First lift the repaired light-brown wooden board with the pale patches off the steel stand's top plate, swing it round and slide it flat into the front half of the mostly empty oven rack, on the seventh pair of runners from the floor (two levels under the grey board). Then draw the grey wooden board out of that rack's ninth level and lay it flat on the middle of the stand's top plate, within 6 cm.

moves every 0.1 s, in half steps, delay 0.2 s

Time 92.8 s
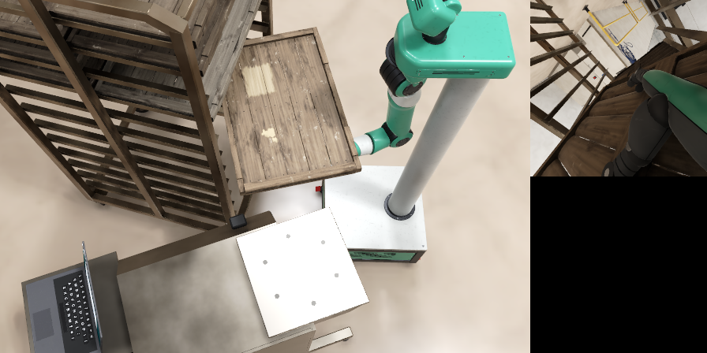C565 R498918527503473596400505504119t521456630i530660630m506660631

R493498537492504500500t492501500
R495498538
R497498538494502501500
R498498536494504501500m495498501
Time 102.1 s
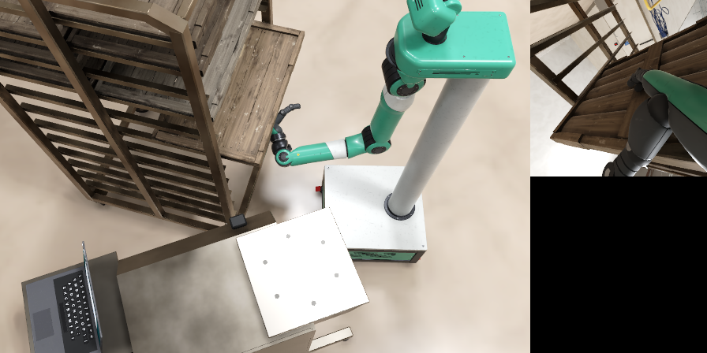C565 R494939547533458585407501537119t521456630i530660630m511660631

R447490516m493501501
R436490518m492502501
R427490520m490501501
R425490521502500509500m489501500
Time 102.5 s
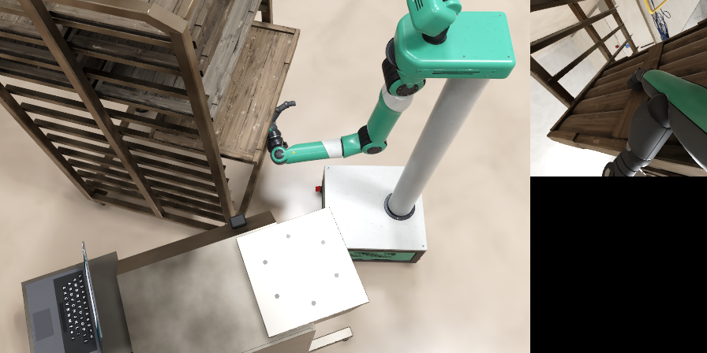C565 R485938550533458584407503538119t521456630i531660631m514660631

R425490521m488501500
R425490521m487501500
R427490522m486501500
R434490519m485500501
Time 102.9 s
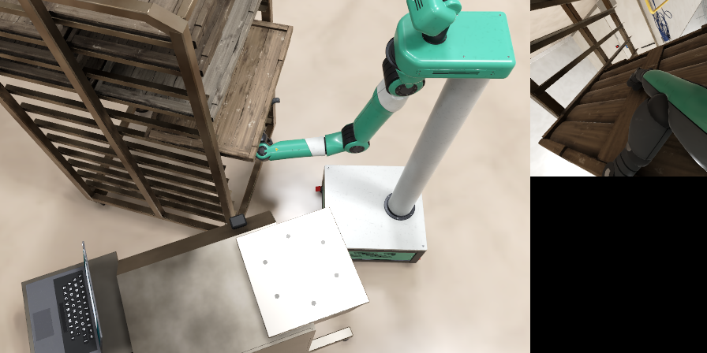C565 R469938554534457584408503539119t521456630i531660630m514660631

R447492516m484500501
R458494513m483498501
R475504509m483497502
R493516503m482495502
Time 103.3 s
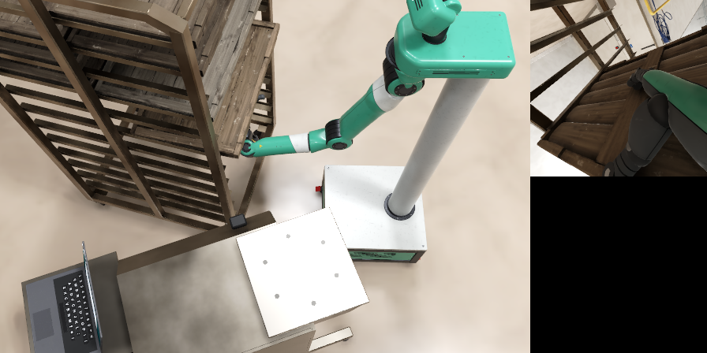C565 R455938558533457584408504538119t521456630i530660630m511663630

R502528499m482495501
R502532499
R504524499m490496500
Rm498498501
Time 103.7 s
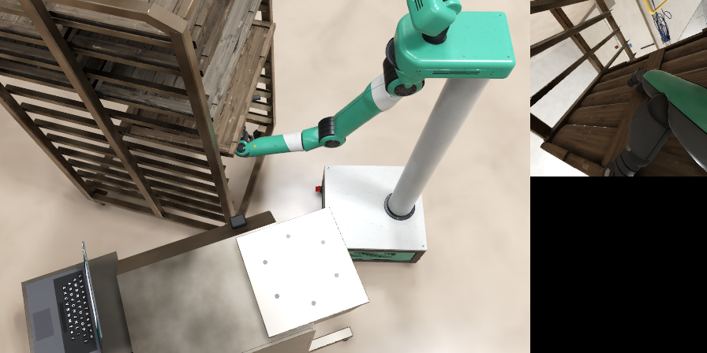C565 R453942558534457584408502538119t521456630i530660630m499661631

Rm504500501
Rm506501501
Rm510502500
Rm509502499
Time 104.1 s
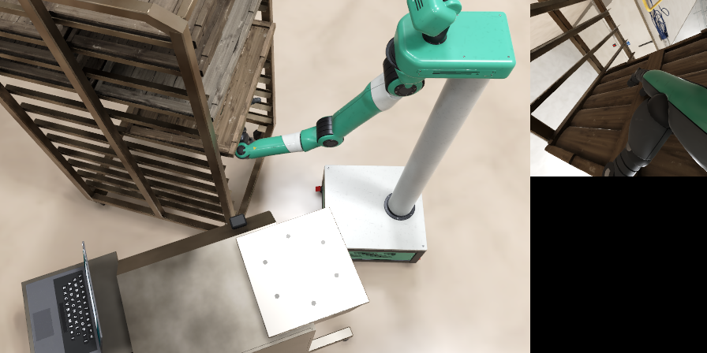C565 R453945558535458584407499538119t521456630i530660630m492658632

R500502500m508502499
hold
hold
R532498485m501500500
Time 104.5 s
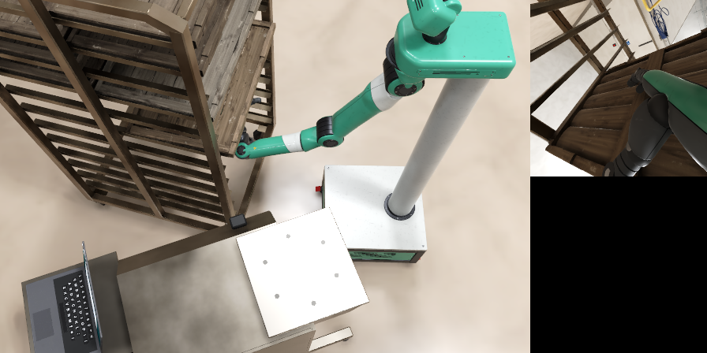C565 R454945558535458584407499538119t521456630i530660630m504660631

R563496470
R566488466
R549480475
R530478485
